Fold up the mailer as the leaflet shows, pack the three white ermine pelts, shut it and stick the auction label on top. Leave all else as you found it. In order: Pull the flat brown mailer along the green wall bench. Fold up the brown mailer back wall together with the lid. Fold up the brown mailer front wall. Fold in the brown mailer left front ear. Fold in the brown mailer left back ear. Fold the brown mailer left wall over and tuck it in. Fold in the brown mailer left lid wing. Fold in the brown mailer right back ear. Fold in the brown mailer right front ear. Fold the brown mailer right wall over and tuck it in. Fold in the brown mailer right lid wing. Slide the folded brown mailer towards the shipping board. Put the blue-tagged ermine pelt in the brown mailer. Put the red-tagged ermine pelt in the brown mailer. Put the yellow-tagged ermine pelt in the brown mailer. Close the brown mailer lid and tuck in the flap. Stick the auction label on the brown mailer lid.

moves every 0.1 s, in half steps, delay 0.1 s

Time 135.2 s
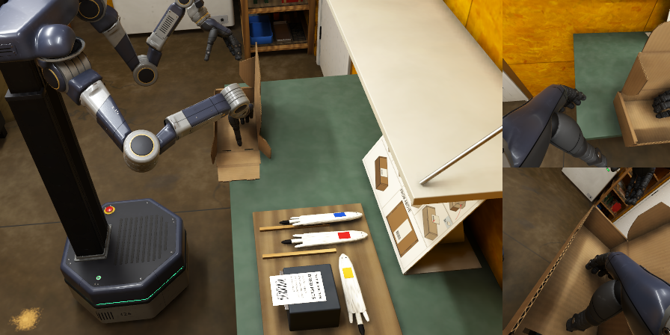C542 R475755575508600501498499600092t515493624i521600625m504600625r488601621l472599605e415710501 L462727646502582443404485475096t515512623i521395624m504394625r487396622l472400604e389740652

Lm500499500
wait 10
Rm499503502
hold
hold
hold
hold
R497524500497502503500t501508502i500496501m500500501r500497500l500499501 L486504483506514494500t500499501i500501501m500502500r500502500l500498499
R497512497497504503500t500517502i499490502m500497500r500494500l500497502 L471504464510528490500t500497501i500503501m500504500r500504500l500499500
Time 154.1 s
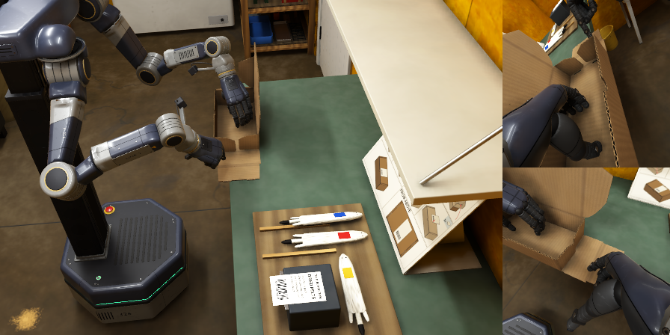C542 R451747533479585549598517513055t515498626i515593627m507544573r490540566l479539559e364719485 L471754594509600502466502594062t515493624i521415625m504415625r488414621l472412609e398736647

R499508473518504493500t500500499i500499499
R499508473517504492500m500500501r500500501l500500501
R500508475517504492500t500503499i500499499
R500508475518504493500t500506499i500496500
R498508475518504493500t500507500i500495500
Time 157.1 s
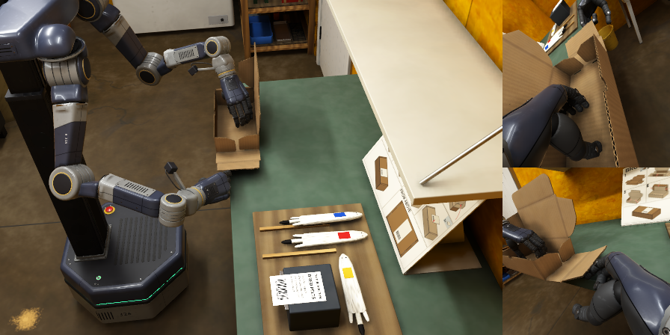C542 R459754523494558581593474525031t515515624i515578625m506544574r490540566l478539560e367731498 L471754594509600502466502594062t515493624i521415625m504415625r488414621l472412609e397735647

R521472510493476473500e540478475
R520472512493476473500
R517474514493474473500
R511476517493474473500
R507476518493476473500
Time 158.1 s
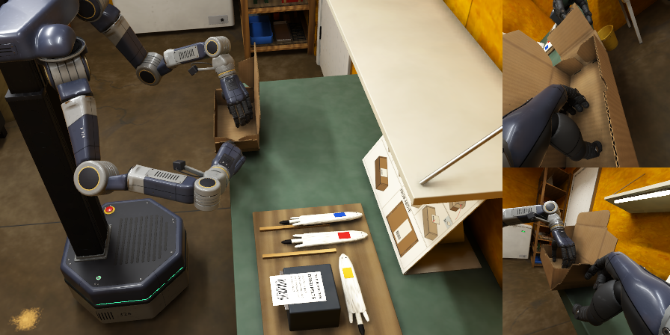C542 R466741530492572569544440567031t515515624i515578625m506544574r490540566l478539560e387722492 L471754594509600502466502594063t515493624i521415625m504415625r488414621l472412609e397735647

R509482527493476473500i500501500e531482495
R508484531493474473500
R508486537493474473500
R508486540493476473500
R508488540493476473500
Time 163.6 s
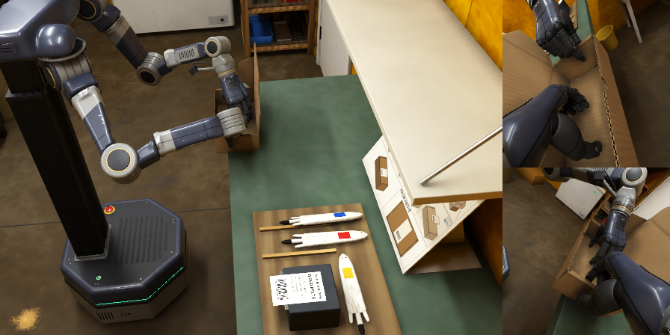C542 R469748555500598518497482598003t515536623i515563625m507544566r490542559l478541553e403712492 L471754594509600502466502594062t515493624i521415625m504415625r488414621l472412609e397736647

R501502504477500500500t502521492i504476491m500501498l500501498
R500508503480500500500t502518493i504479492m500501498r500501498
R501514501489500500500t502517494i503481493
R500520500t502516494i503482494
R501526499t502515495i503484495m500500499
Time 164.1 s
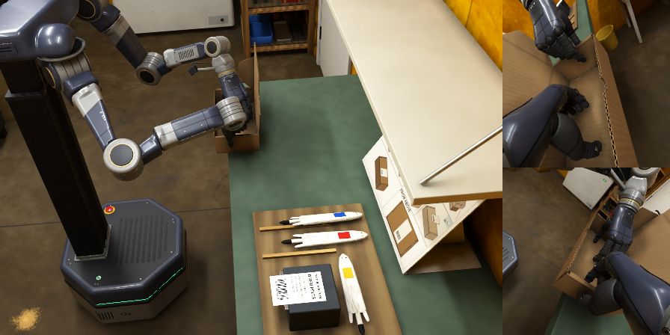C542 R469748555501600506497494600004t515535624i515563625m507545563r490543556l478542551e406709492 L471754594509600502466502594062t515492624i521415625m504415625r488414621l472412609e397735647

Rt501515495
R500524497t501514495i502485495
hold
Rt501513496i502485496
R501524499
R501530499i502486496
R501534499
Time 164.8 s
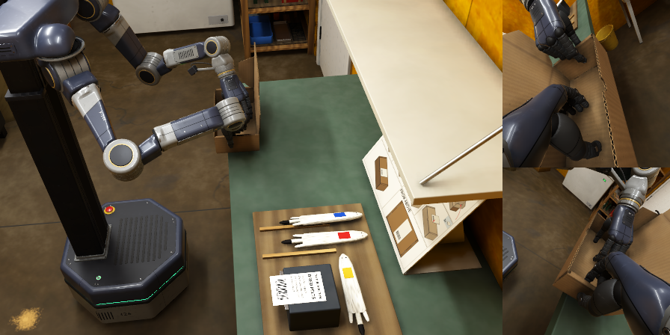C542 R469749555501600507497493600005t515534624i515564625m507545563r490543556l478542551e406710492 L471754594510600502466502594062t514492624i521415625m504415625r488414621l472412609e397736647

hold
R500526497
hold
hold
R500532497e497502500
R500536497
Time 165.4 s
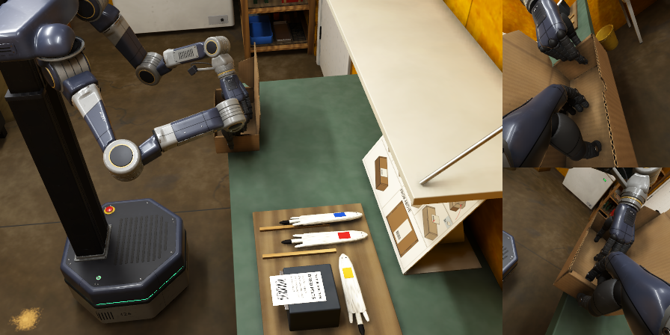C542 R469750555501600507497493600006t515533624i515564625m507546561r490543556l478542551e406709492 L471754594510600502466502594062t514492624i521414625m504415625r488414621l472412609e397735647

R500536497
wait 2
R500542494
R500546494
R500546494
hold
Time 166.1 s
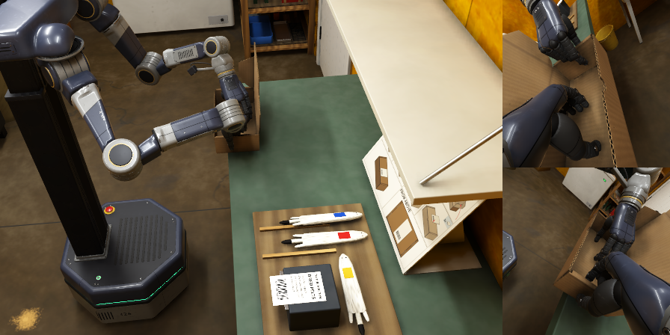C542 R469750556502600507497493600007t515532624i515563625m507546560r490543556l478542551e406709492 L471754594510600502466502594061t514491624i521414625m504415625r488414621l472412609e397735647

hold
R500536494493500504500
R500528494490500504500
R500520494490500504500
R500512497490502504500
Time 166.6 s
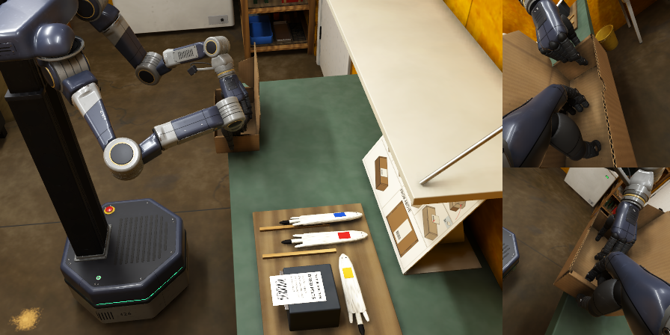C542 R469750555501600502497498600007t515533624i515564625m507545561r490543556l478542551e407708492 L471754594509600502466502594062t514491624i521414625m504415625r488414621l472412609e397736647

R500504497491500503500
R500498497491500503500
R500498497493500501500
R500500497
hold
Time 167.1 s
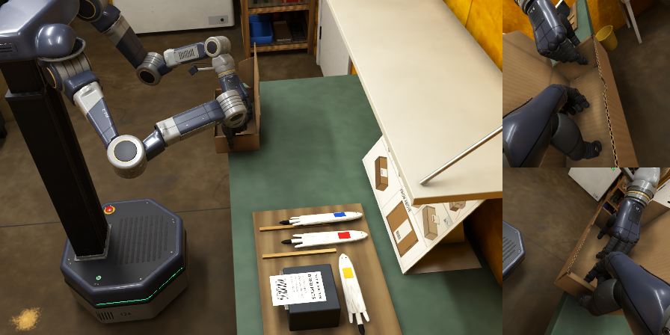C542 R469749555500600497497503600006t515534624i515565625m507545562r490543556l478542551e409706492 L471754594509600502466502594062t515492624i521415625m504415625r488414621l472412609e397735647

hold
Rt502522492i504475491m500500501
Rt504532484i507464483
Rt504533484
hold
Ri507464483
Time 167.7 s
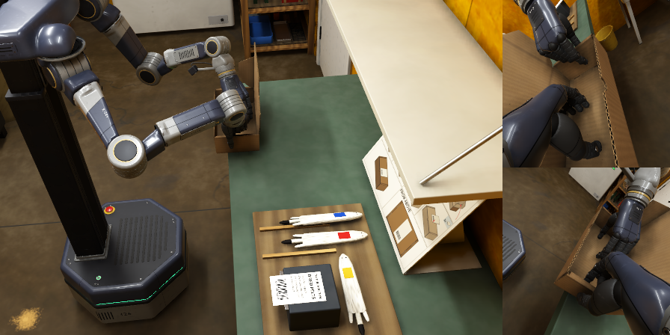C542 R469749555500600497497503600004t515535624i515563625m507545563r490543556l478542551e409706492 L471754594509600502466502594062t515492624i521415625m504415625r488414621l472412609e397735647

Ri507466483
hold
Rt504533484i506471485
hold
hold
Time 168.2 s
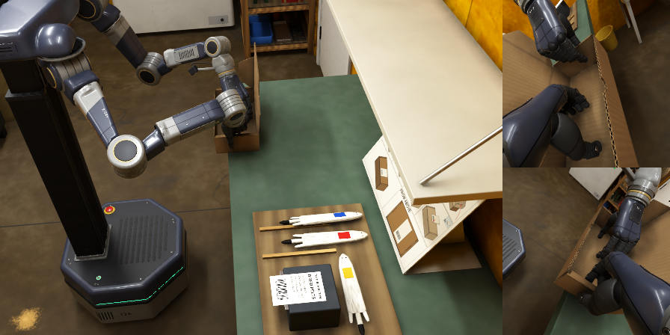C542 R469749555501600496497504600001t516536624i516558624m507546562r490543556l478542551e409706492 L471754594509600502466502594062t515492624i521415625m504415625r488414621l472412609e397735647

hold
hold
hold
hold
hold
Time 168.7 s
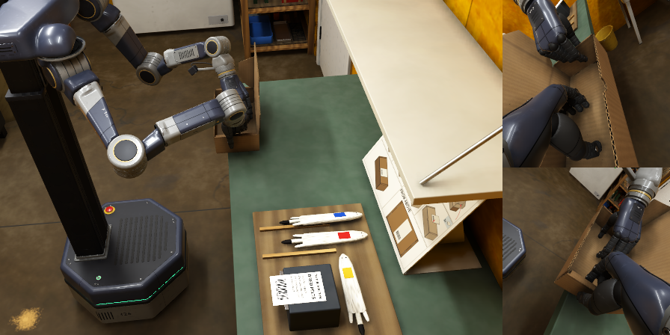C542 R469749555501600496497504600000t516536624i516556624m507547561r490543556l478542551e409706492 L471754594509600502466502594062t515492624i521415625m504415625r488414621l472412609e397735647

hold
R499506499504500501500t503526487i504480490m500499501
R499510499507500502500t502522490i503484493
R499514499508500503500t501519492i502487495
R499518496508502503500t501518493i502490496
R499520496t501517494i501492497
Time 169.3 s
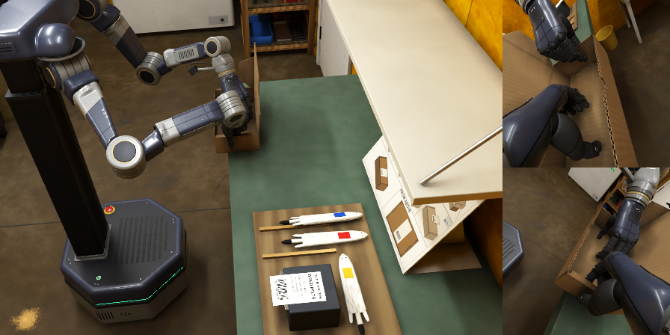C542 R469750555501600500497500600001t516535624i516555624m507547561r490543556l478542551e407708492 L471754594509600502466502594062t514492624i521415625m504415625r488414621l472412609e397735647

Rt501516494i502491496
R499520496503500503500t501515495i502492497
Ri501493497
Rt501514495
R499526496504500504500
R499530496507500504500i501494498
R499530493t501514496
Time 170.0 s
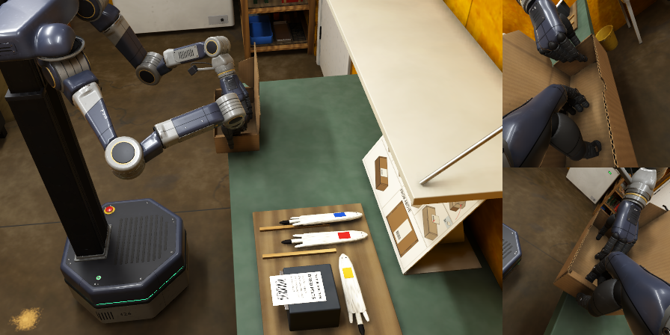C542 R469750556502600502497498600002t516533624i517554623m507546561r490543556l478542551e407708492 L471754594509600502466502594062t514491624i521414625m504415625r488414621l472412609e397735647

R499530493
hold
hold
R499524493497500503500
R499516496493502504500
R499508496491502503500e507488496
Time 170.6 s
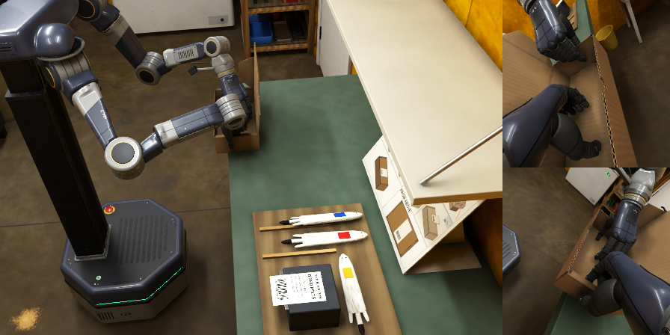C542 R469750555501600499497501600002t516534624i516555624m507547561r490543556l478542551e408708492 L471754594509600502466502594062t514491624i521414625m504415625r488414621l472412609e397735647

R499502499491500503500
R499502499t500512496i501493497
Rt501513496i502490496
hold
hold
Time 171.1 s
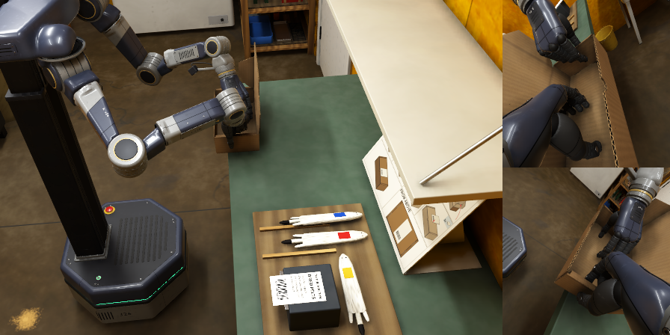C542 R469749555501600495497505600001t516536624i517556624m507546561r490543556l478542551e409705492 L471754594509600502466502594062t515492624i521415625m504415625r488414621l472412609e398736647

Rt502521492i503482492m500499502
Rt504532484i506472484
Rt504533484i506471484
hold
Rm500499501
Rt504533483
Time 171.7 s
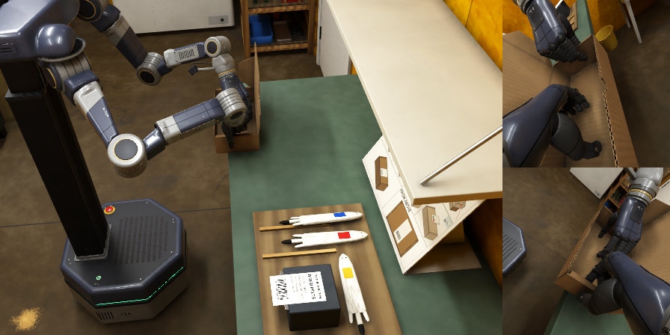C542 R469749555501600495497505600000t516536624i517554623m507546562r490543556l478542551e409705491 L471754594509600502466502594062t515492624i521415625m504415625r488414621l472412609e398736647

R499502499503500500500
R500500497510500502500
R500500497516500502500
R499498496517500500500
R499498496517500500500
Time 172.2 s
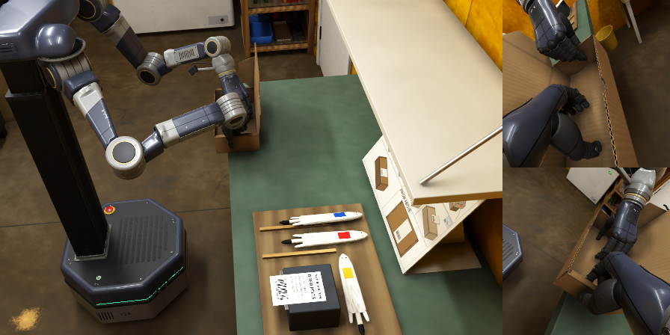C542 R469749555501600503497497600000t516536624i517554623m507547562r490543556l478542551e407708491 L471754594509600501466502594062t515492624i521415625m504415625r488414621l472412609e398736647

R500496497518500502500
R500496497518502502500
R500494497520502500500
R500494497516500502500
R500496497510500502500
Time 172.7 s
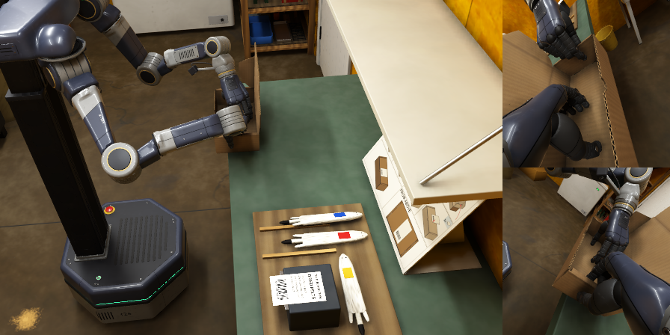C542 R469749555500599517497483598000t515536624i517554624m507547563r490543556l478542551e404712492 L471754594509600502466502594062t515492624i521415625m504415625r488414621l472412609e397736647

R500496500
hold
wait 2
R500500500496500501500
R500504503490500501500
R500510503487500501500
